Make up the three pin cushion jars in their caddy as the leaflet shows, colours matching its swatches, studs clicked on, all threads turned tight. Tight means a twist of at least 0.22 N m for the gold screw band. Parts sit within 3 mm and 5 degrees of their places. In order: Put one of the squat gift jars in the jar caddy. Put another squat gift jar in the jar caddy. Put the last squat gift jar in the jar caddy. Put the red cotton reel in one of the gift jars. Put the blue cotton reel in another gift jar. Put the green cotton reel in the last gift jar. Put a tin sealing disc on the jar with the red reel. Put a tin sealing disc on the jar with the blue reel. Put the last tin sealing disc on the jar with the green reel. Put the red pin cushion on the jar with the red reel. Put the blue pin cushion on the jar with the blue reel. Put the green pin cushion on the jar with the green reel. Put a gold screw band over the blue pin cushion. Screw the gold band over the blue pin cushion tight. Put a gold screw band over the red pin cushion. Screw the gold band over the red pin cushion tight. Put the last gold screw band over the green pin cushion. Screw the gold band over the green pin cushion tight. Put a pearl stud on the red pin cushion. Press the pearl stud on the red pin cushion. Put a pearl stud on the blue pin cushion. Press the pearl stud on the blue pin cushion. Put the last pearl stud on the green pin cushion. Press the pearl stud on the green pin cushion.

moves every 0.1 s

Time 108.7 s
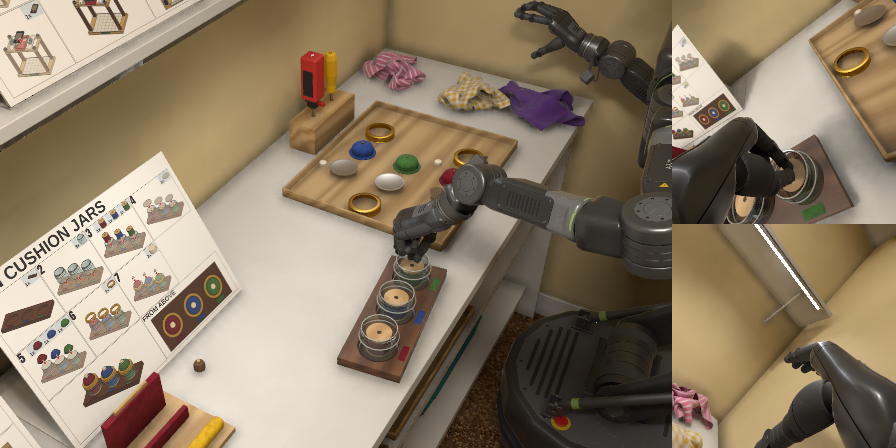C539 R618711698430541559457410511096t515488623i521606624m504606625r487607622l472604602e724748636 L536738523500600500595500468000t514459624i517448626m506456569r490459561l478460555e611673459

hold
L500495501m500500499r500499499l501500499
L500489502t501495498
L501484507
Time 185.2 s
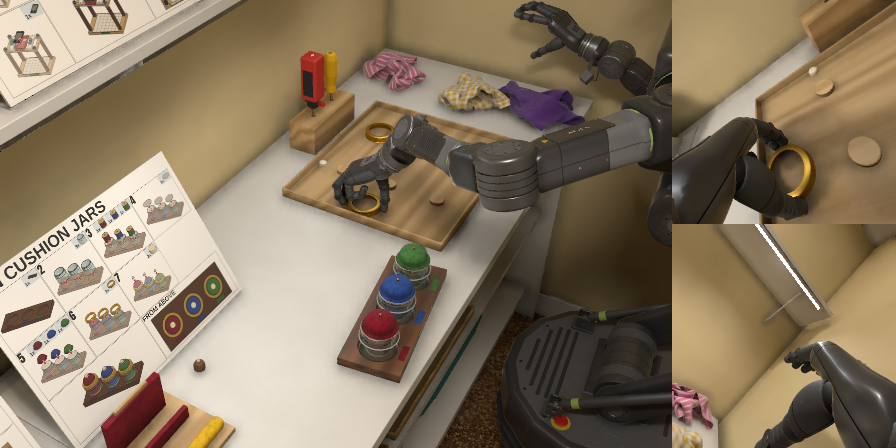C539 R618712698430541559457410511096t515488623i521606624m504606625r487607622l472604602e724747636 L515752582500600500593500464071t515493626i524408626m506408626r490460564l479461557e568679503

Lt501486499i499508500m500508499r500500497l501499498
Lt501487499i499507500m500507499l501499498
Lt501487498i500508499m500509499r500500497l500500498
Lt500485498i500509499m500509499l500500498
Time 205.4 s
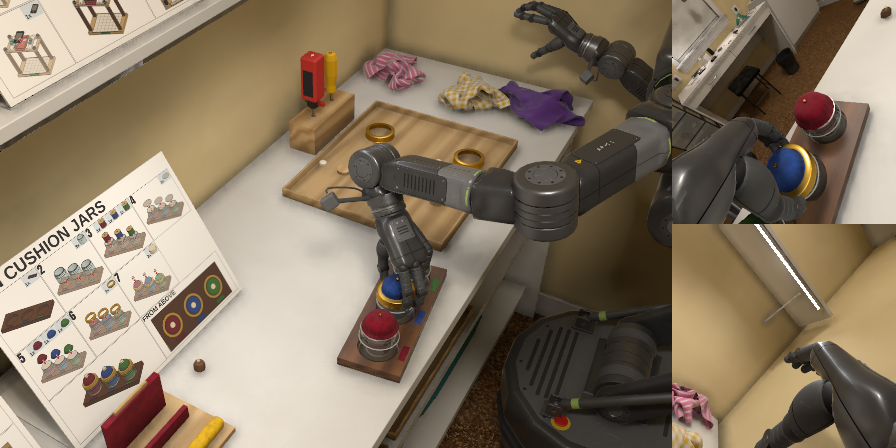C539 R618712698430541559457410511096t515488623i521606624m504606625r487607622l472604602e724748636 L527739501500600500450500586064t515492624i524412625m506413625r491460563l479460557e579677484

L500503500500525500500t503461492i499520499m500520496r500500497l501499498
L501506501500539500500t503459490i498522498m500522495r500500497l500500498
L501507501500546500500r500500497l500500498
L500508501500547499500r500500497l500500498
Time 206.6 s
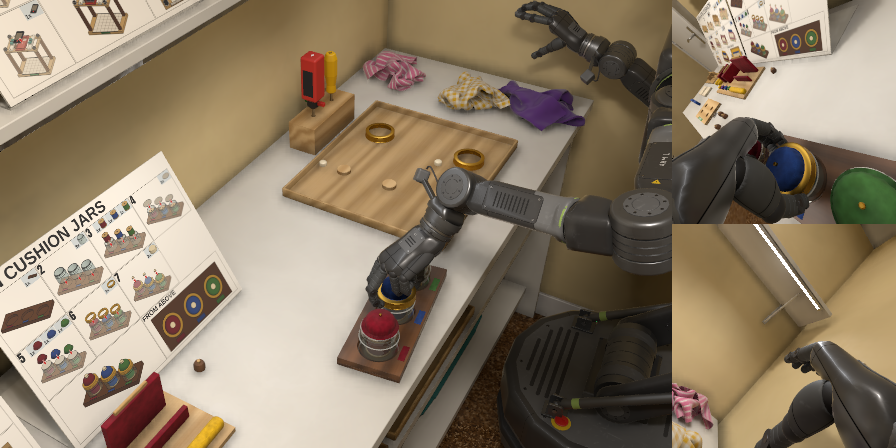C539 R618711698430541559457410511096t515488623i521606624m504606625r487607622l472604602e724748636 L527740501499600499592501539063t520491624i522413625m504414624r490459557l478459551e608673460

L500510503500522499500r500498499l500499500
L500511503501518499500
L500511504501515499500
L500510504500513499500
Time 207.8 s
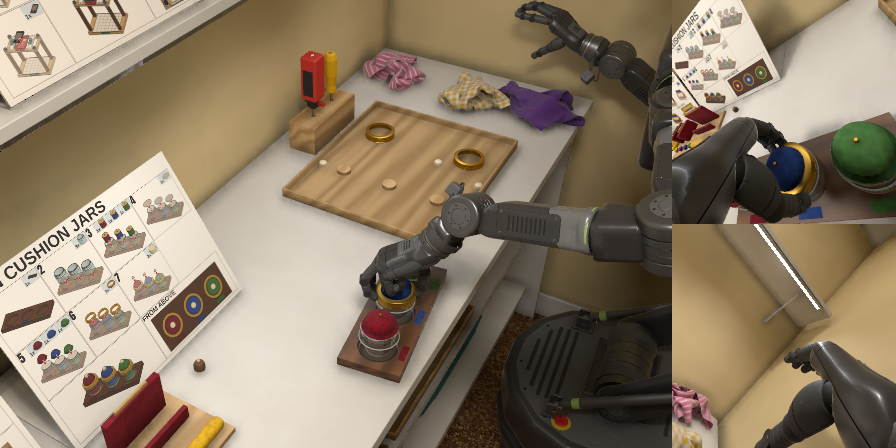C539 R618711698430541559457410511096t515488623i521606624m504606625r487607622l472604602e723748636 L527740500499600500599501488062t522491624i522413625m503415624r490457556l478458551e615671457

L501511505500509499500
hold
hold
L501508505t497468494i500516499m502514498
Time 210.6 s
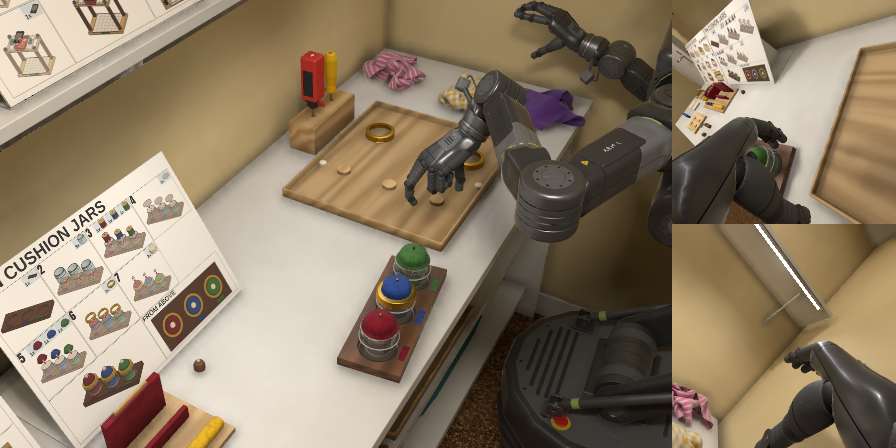C539 R618711698430541559457410511096t515488623i521606624m504606625r487607622l472604602e724748636 L549723555501600501592499538085t515503624i524403625m507404625r490460566l479461560e577677486

L521499551499485499500e463486567
L521499551499485500500e470478569
L521499550500486499500e479475569
L521499551500491499500e486473566
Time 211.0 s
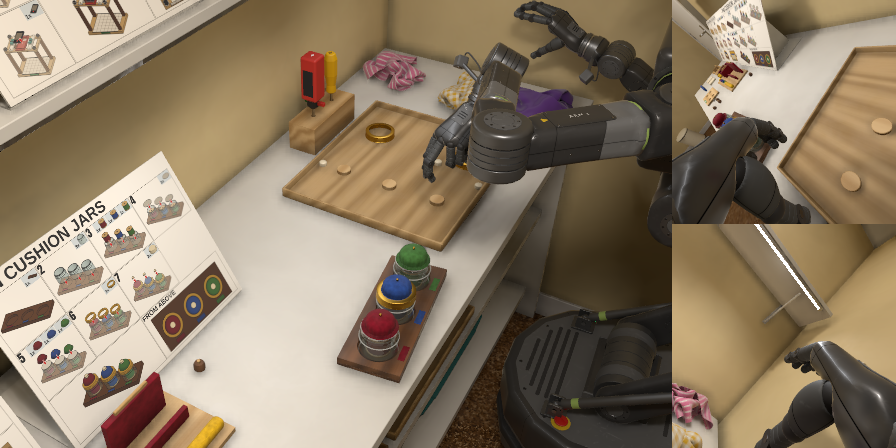C539 R618712698430541559457410511096t515488623i521606624m504606625r487607622l472604602e724748636 L558723576501600500582499557085t515503624i524403625m507404625r490460566l479461560e564669515

L520499551e494470563
L521499550e501468562
L521499550e507466560
Re501499500 L521499549e514467560
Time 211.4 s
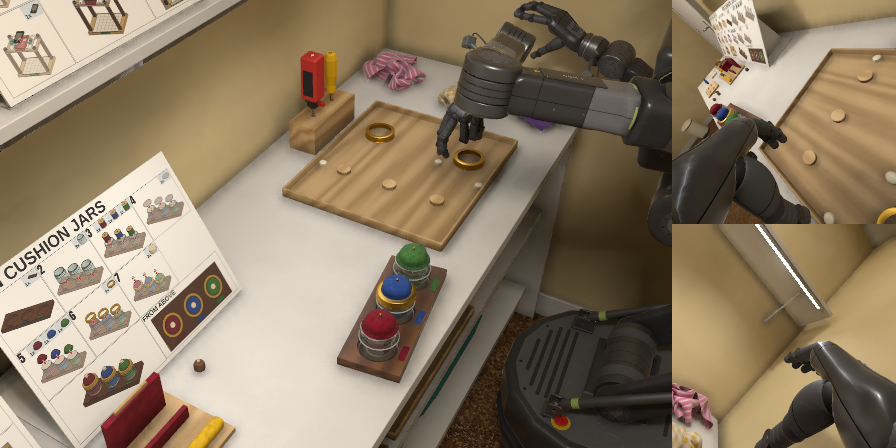C539 R618712698430541559457410511096t515488623i521606624m504606625r487607622l472604602e724748635 L566723597502600499580499560085t515503624i524403625m507403625r490460566l479461560e564656541

L521499549e519469558
L521502549e519485554
L519506546
L515518536
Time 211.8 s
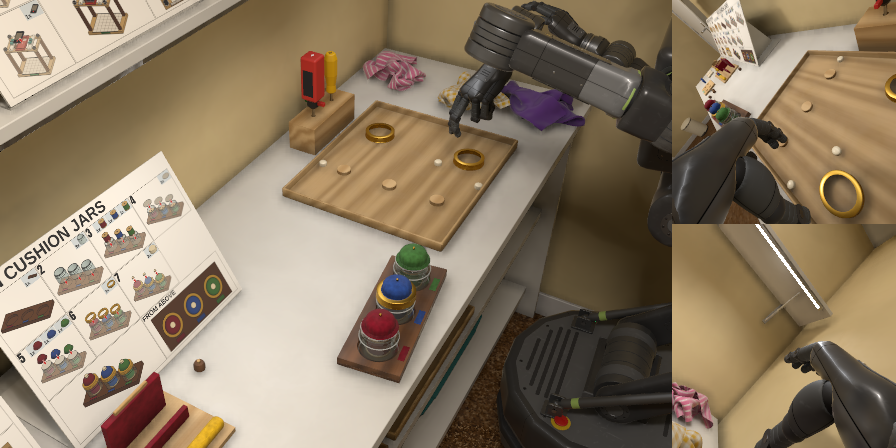C539 R618712698430541559457410511096t515488623i521606624m504606625r487607622l472604602e724748636 L575724618502600499580499560085t515503624i524403625m507403625r490460566l479461560e571649564

L510527524
L506527512
L502519503
L500510499
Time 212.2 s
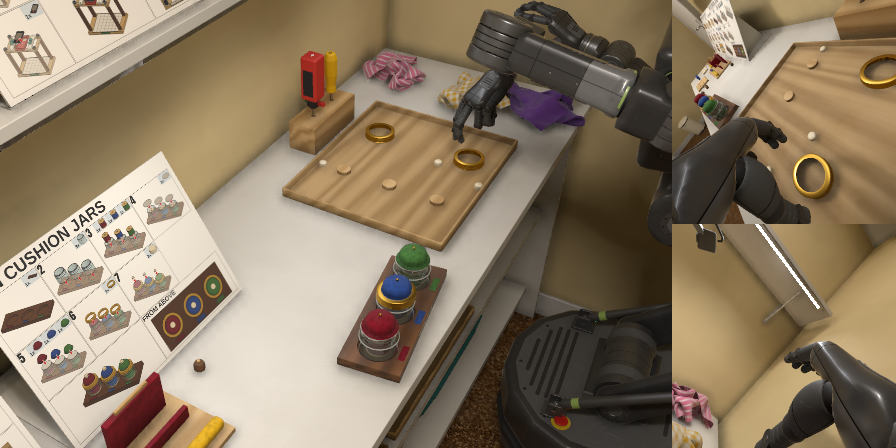C539 R618712698430541559457410511096t515488623i521606624m504606625r487607622l472604602e724748636 L578734625502600499580499560085t515503624i524403625m507403625r490460566l479461560e573657573

hold
hold
hold
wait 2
L499500498
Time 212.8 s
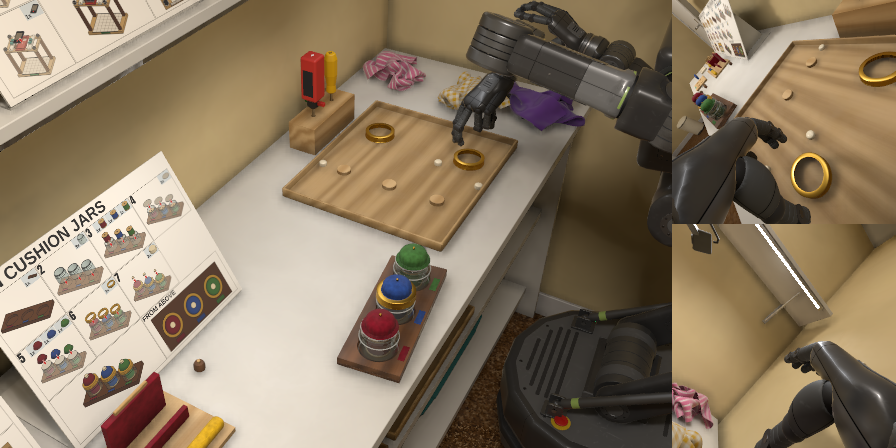C539 R618712698430541559457410511096t515488623i521606624m504606625r487607622l472604602e724748636 L578735625502600500580499559085t515503624i524403625m507403625r490460566l479461560e573657573

L499500497
hold
hold
hold
L498508499500500501500
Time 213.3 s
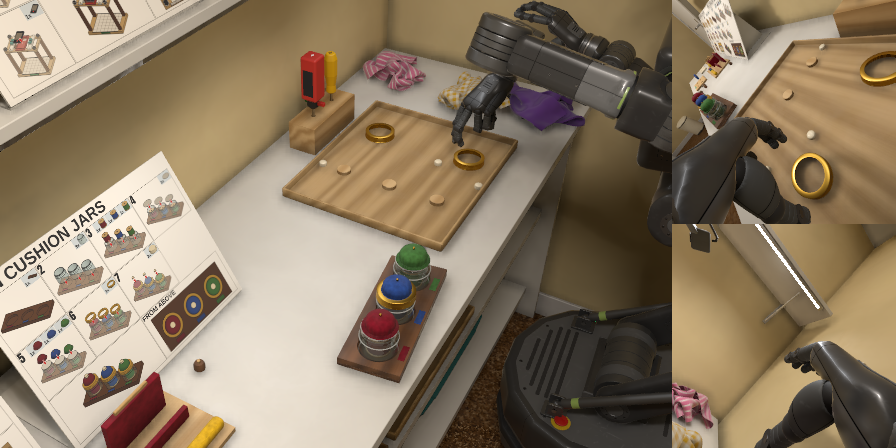C539 R618712698430541559457410511096t515488623i521606624m504606625r487607622l472604602e724748636 L578736625502600500580499559085t515503624i524403625m507403625r490460566l479461560e573657572

L496518499
L496527499500500501500
L496528500
L498525500501500501500
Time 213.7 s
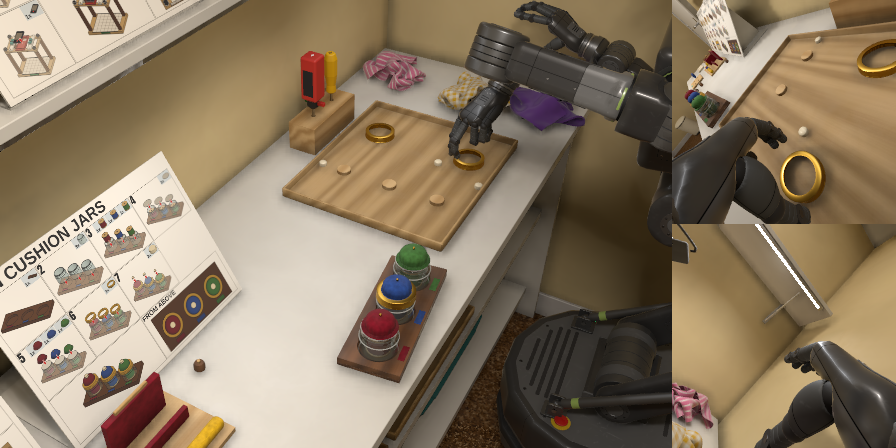C539 R618712698430541559457410511096t515488623i521606624m504606625r487607622l472604602e724748636 L576745625501600499580500559085t515503624i524403625m507403625r490460566l479461560e573663574

L499518499
L500513499
L500508499
hold
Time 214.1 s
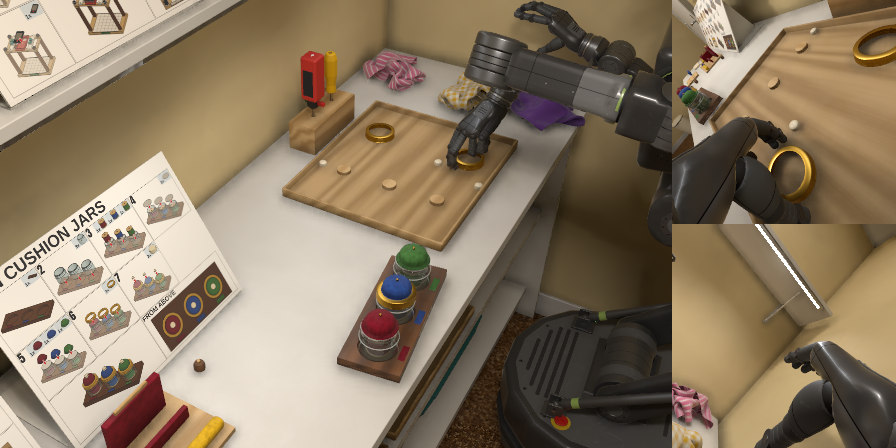C539 R618712698430541559457410511096t515488623i521606624m504606625r487607622l472604602e724748636 L576752625500600500580500560085t515503624i524403625m507403625r490460566l479461560e573667575

L499500499
Lt500495500i500503500m500503500
Lt500490500i500509500m500509500
Lt500492500i500512500m500512500
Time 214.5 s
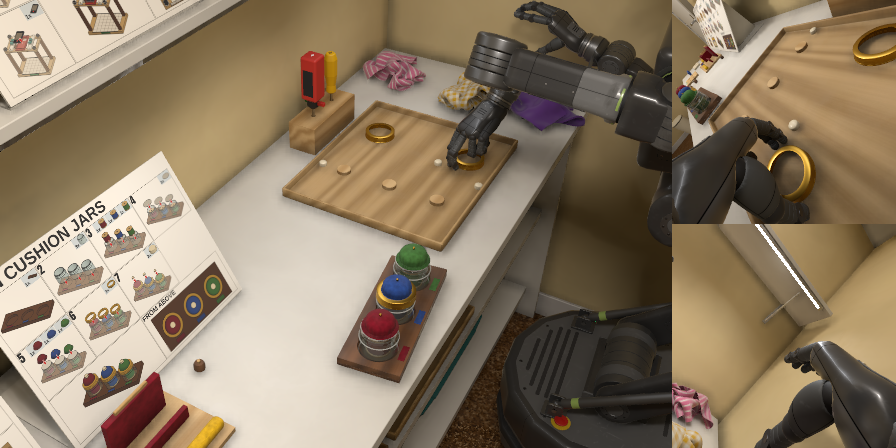C539 R618712698430541559457410511096t515488623i521606624m504606625r487607622l472604602e724748636 L576752625500600500580500559076t516498624i524408625m507407625r490460566l479461560e573667575

Lt500493500i500503500m500503500l500500499
Lt499499500i500501500m500501500
Lt500493500i500503500m500503500
Lt500486500i499509500m500509499r500500498l500500498
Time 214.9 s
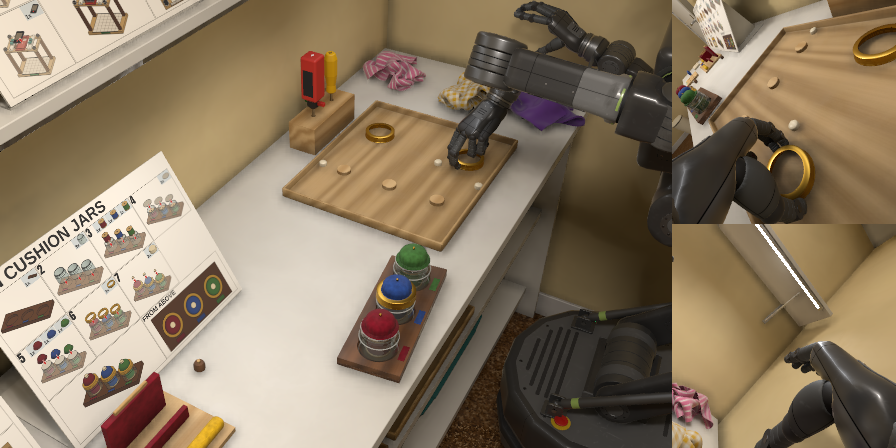C539 R618712698430541559457410511096t515488623i521606624m504606625r487607622l472604602e724748636 L576752625500600500580500559067t515494624i524412625m507412625r490460566l479461559e573667575

Lt501478499i499512500m500512499r500500497l501500497
hold
L500500499t501478498i499511499r500500497l501499497
Lm500511498r500500497
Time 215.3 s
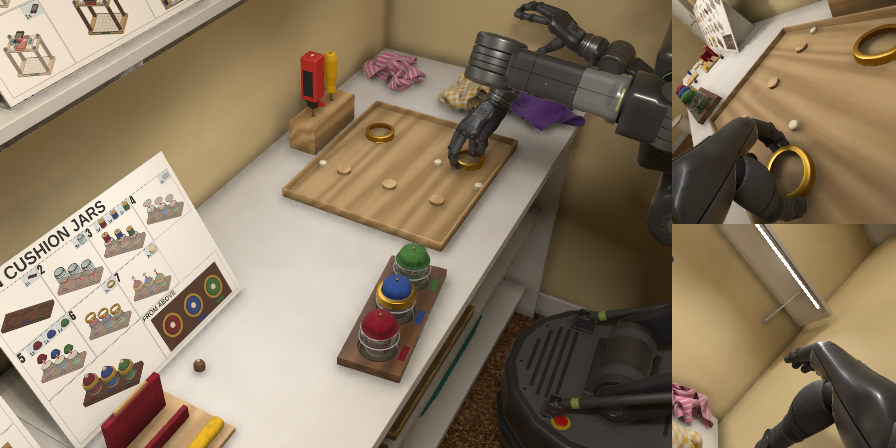C539 R618712698430541559457410511096t515488623i521606624m504606625r487607622l472604602e724748636 L576752625500600500580500559064t515493624i524414625m506414625r490460562l479460556e573667575

Lr500500497l500500498
Lr500500497l500500498
L500498499t501480499i499510500m500510499l500500498
L500491499r499499498l500499498
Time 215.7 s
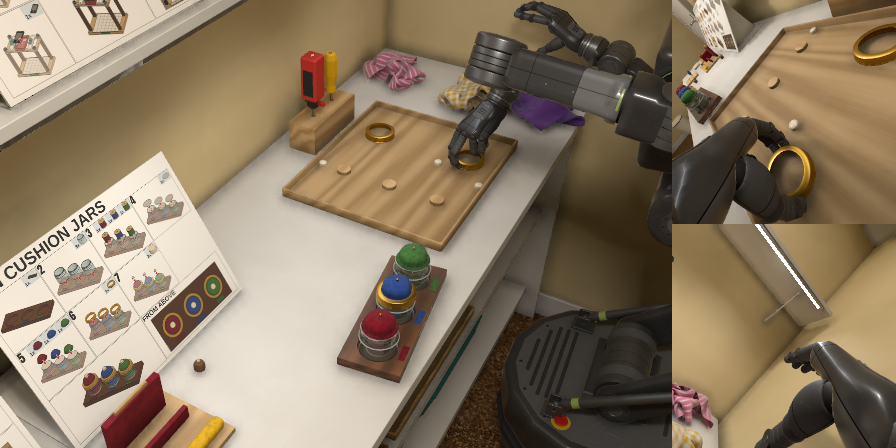C539 R618712698430541559457410511096t515488623i521606624m504606625r487607622l472604602e724748636 L576751625500600500580500559064t515493624i524414625m506414625r491460558l479460553e573667575

L499481499t501481499i499509500m500509499
L499467499500498500500t501480499i499510500m500510499r500499499l500499499
L499456498500496500500t502478498r500499499l500499499
L498449494500490500500i499511499m500511498
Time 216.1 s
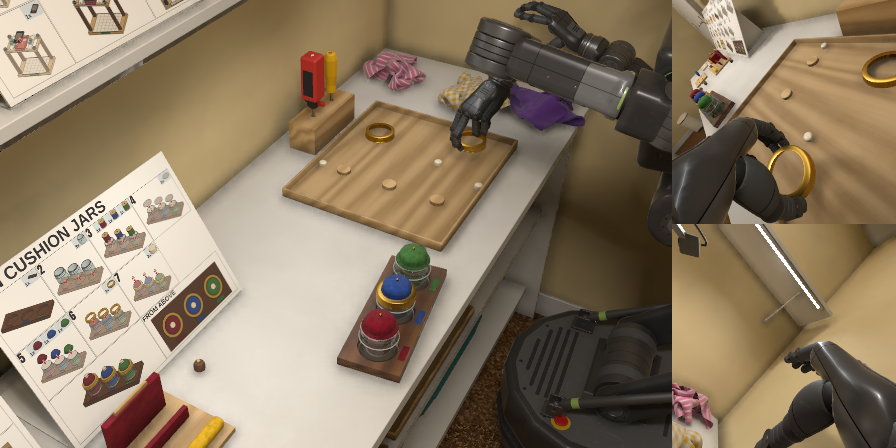C539 R618712698430541559457410511096t515488623i521606624m504606625r487607622l472604602e724748636 L576737624500600500578500563064t516493625i524414626m506414625r490459557l478459551e573660573

L495450486499485500500r500499499
L488463471499482500500t501478498r500499499e497471478
L482478457500481500500r500498499e493471466
L479491448500481500500e490479459
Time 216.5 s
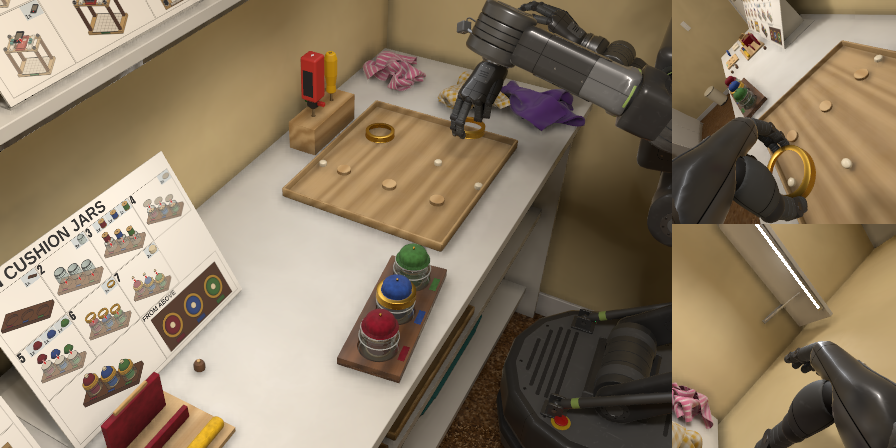C539 R618712698430541559457410511096t515488623i521606624m504606625r487607622l472604602e724748636 L572724614499600500562501578064t516493625i524414625m506414625r490458556l478458551e571648564

L478497445500481499500t500479498i499510500m500510499e492482459
L478499446500482499500e494486459
L479499447500482500500
L479499447499481500500
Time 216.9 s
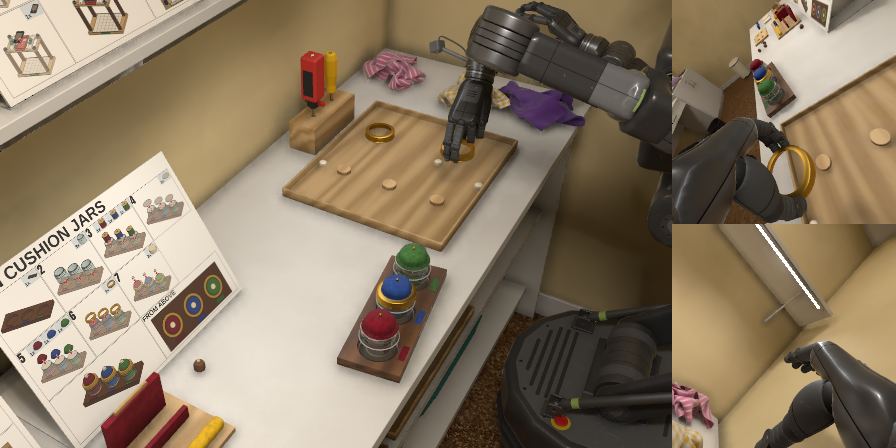C539 R618712698430541559457410511096t515488623i521606624m504606625r487607622l472604602e724748636 L562723589499600501536500593064t515493624i524414625m506414625r490457556l478458551e568642545

L479499447499481500500
L478499446499481500500
L478499446500482500500
L479499447500482500500e504503456
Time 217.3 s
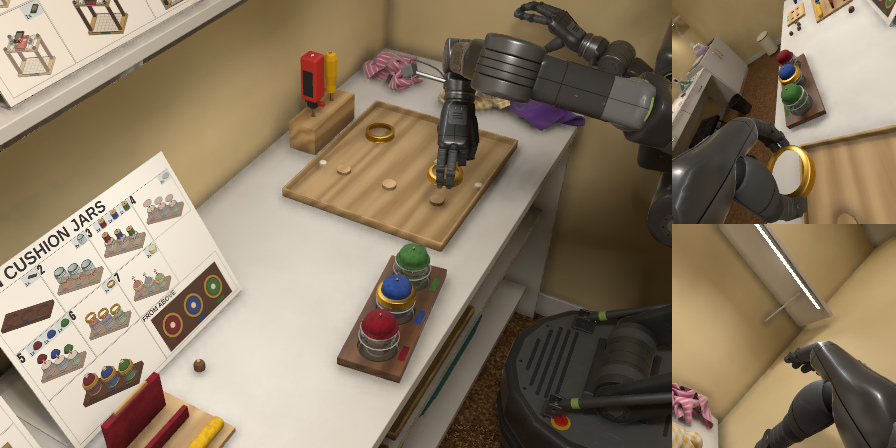C539 R618712698430541559457410511096t515488623i521606624m504606625r487607622l472604602e724748636 L554723569500600500513500599064t515493624i524414625m506414625r490457556l478458551e567644525

L479499447499481500500e506506454
L479499448499481500500e507510457
L478500446499481500500
L478499447500482500500
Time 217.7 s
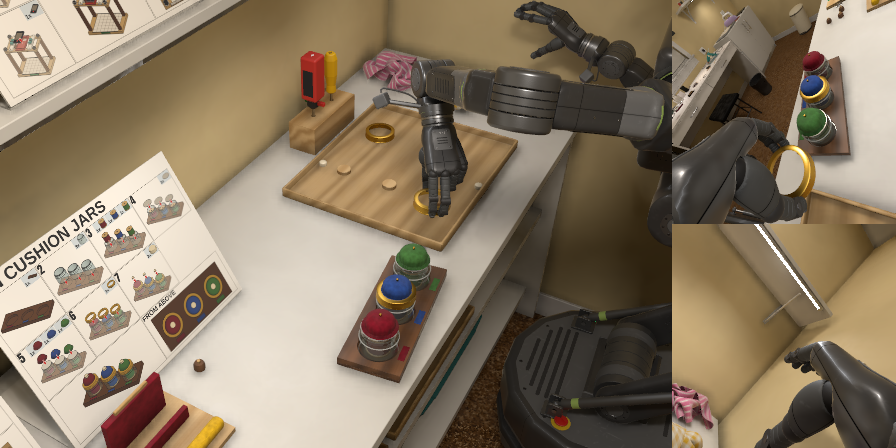C539 R618712698430541559457410511096t515488623i521606624m504606625r487607622l472604602e724748636 L544723544500600500482500598064t515493624i524414625m506414625r490457556l478458551e570647506

L479498448500482500500
L479499447499481500500
L479499448499481501500e510507477
L479499448499482501500
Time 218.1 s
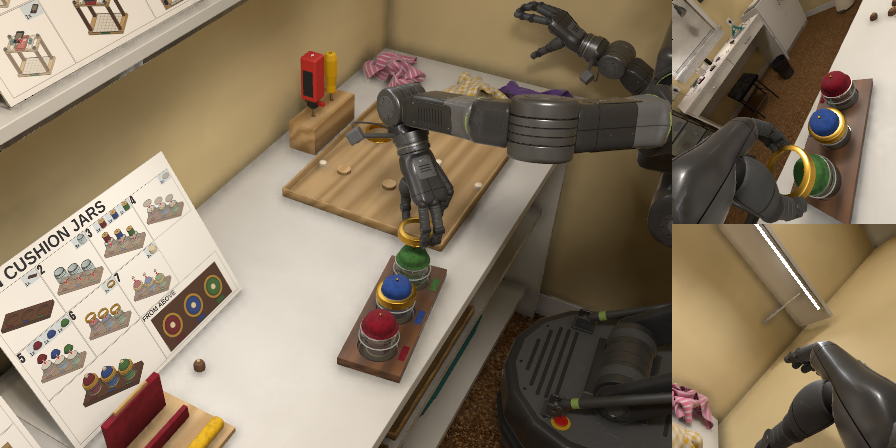C539 R618712698430541559457410511096t515488623i521606624m504606625r487607622l472604602e724748636 L537723524500600500459500591064t515493624i524414625m506414625r490457556l478458551e575651494

L479498448499482500500
L479499447499481500500
L479499449500481500500
L478499448500481501500
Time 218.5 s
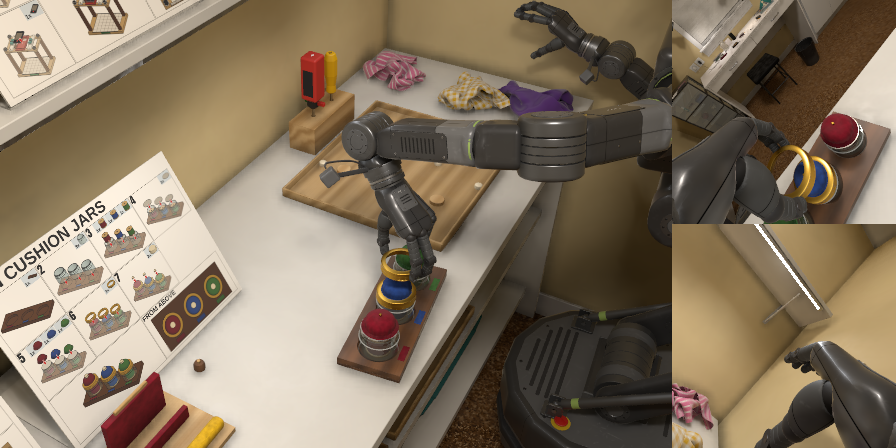C539 R618711698430541559457410511096t515488623i521606624m504606625r487607622l472604602e724748636 L527723499501600501433500575064t515493624i524414625m506414625r490457556l478458551e578655488

L479498451499483501500
L482498458499488501500
L486498467499494500500
L490498478
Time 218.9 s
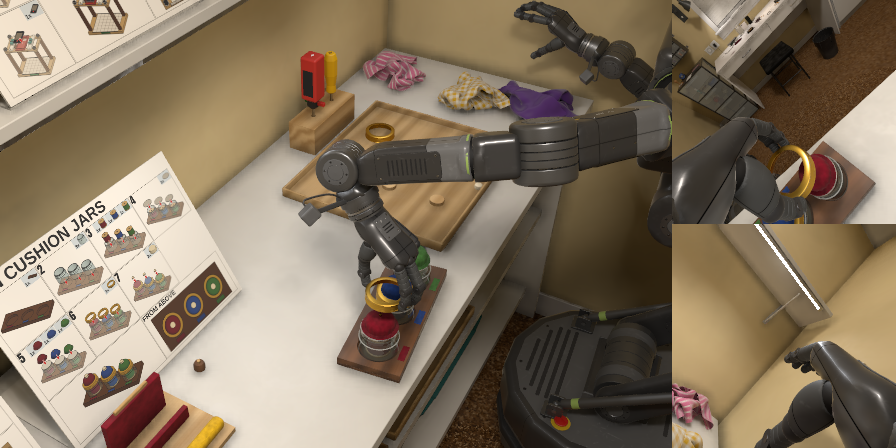C539 R618711698430541559457410511096t515488623i521606624m504606625r487607622l472604602e724748636 L520722482501600500423500563064t515493624i524414625m506414625r490457556l478458551e576658489

L494499487499500501500
L497499494
hold
hold
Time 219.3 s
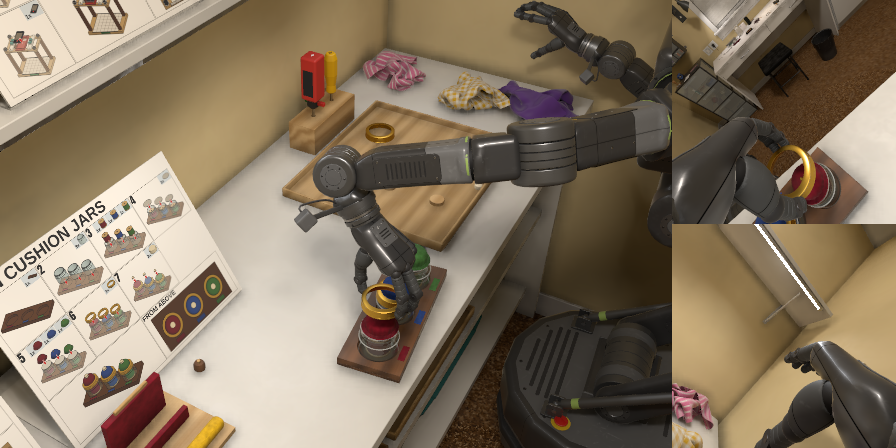C539 R618711698430541559457410511096t515488623i521606624m504606625r487607622l472604602e724748636 L519722479500600500423500564064t515493624i524414625m506414625r490457556l478458551e576659490

hold
hold
L500499502
L500499503
hold
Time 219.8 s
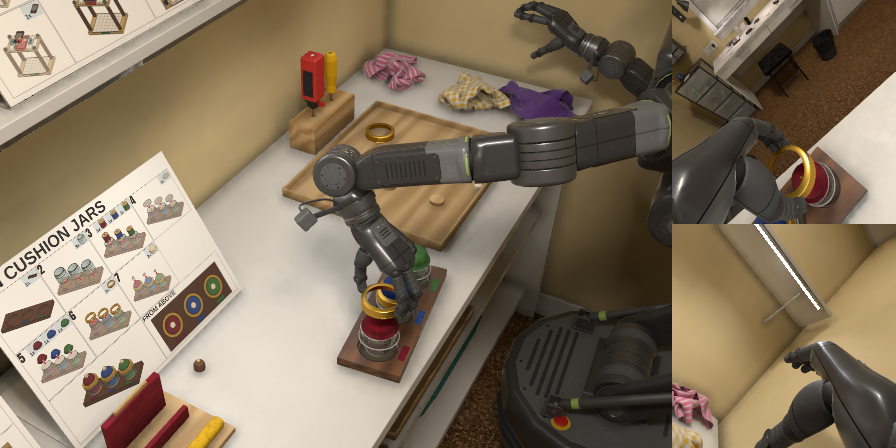C539 R618711698430541559457410511096t515488623i521606624m504606625r487607622l472604602e724748636 L519722479499600500423500564064t515493624i524414625m506414625r490457556l478458551e575659490

hold
hold
L500505502
L499512502
L499518501
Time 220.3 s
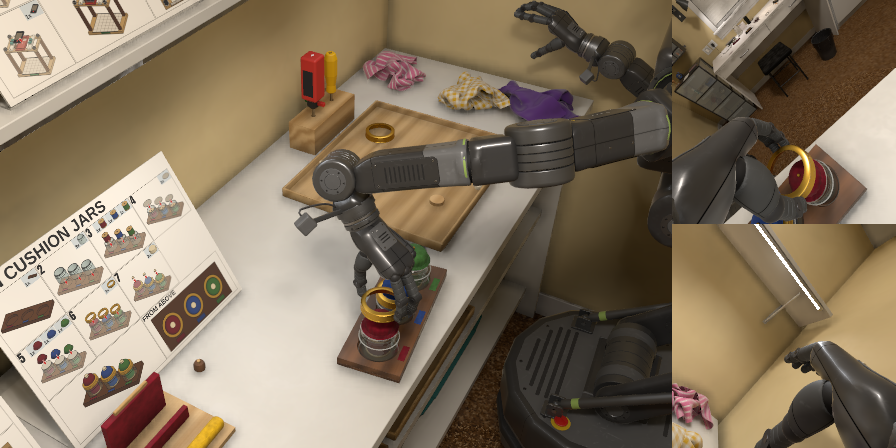C539 R618711698430541559457410511096t515488623i521606624m504606625r487607622l472604602e724748636 L519726480500600500423500564064t515493624i524414625m506414625r490457556l478458551e575660491

L499521501
L499520501t502480498
L499519501e496515502
L500515501e498513500
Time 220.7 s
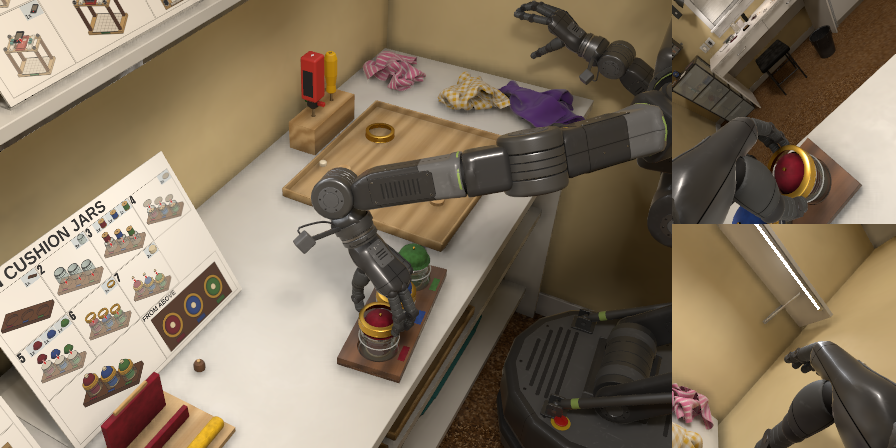C539 R618711698430541559457410511096t515488623i521606624m504606625r487607622l472604602e724748636 L518734480500600500423500564064t516493624i524414625m506414625r490457556l478458551e573665492

L501511501
L500506501501500500500
L500504501t500481499
Lm500510499
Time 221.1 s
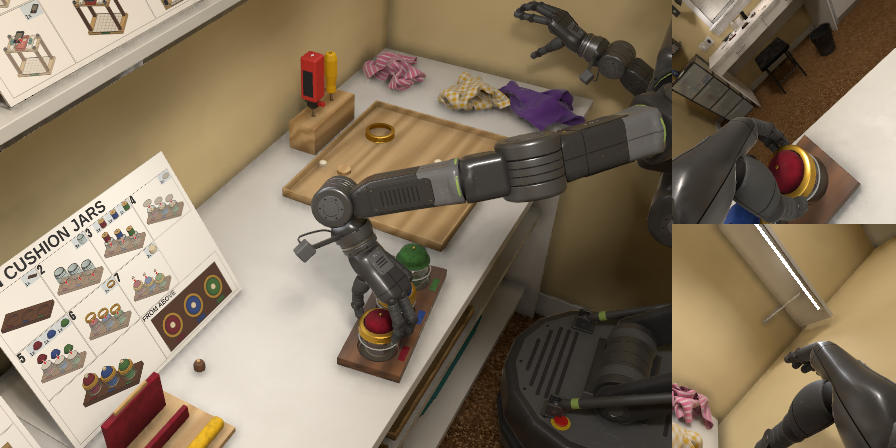C539 R618711698430541559457410511096t515488623i521606624m504606625r487607622l472604602e724748636 L518737480500600500423500564064t517493624i524414625m506414625r490457556l478458551e573667492

hold
hold
L501501501
L501502502500503500500t499480498
L501503501500519500500
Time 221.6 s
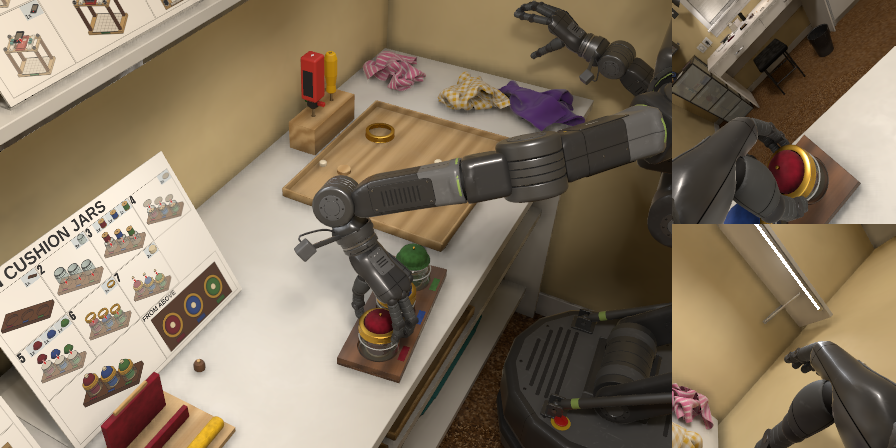C539 R618712698430541559457410511096t515488623i521606624m504606625r487607622l472604602e724748636 L518738480500600500425500567064t517493624i524414625m506414625r490457556l478458551e573667492

L501503501500537500500e516496474
L501503501500546500500
L501503501500549500500e527505465
L501503501500550500500t499481499m500509499
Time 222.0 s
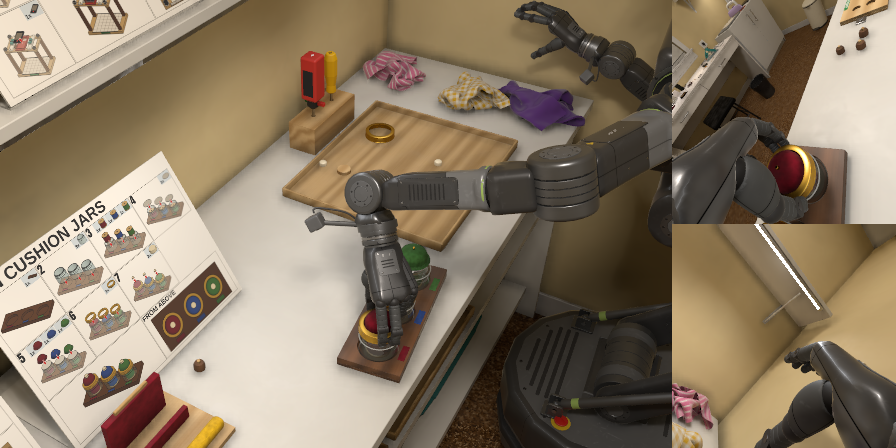C539 R618712698430541559457410511096t515488623i521606624m504606625r487607622l472604602e724748636 L518738480500600500481500598064t517493624i524414625m506414625r490457556l478458551e582666480

L501503501500549500500
L500503501500549500500
L500503501500549500500
L501503501500549500500
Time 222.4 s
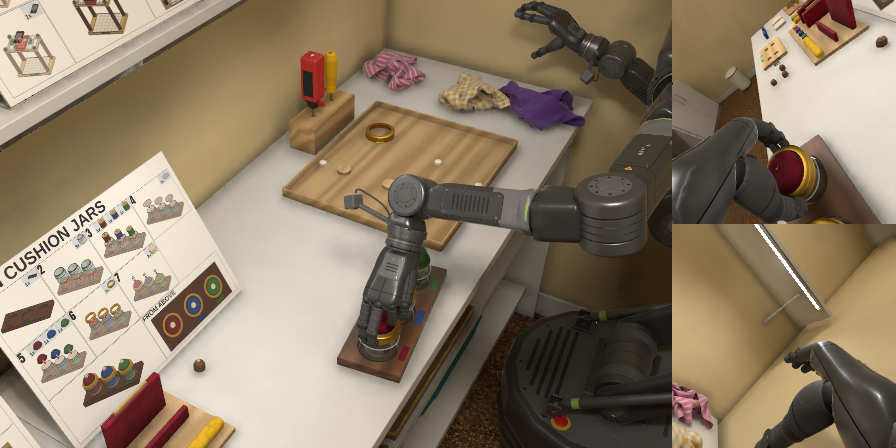C539 R618711698430541559457410511096t515488623i521606624m504606625r487607622l472604602e724748636 L518738480500600500548500588064t516493624i524414625m506414625r490457556l478458551e596670467

L501503501500549500500
L501503501500549500500
L501503501500548500500t499486499i499507500m500507499
L501503501500547500500t500495500i500502500m500502500
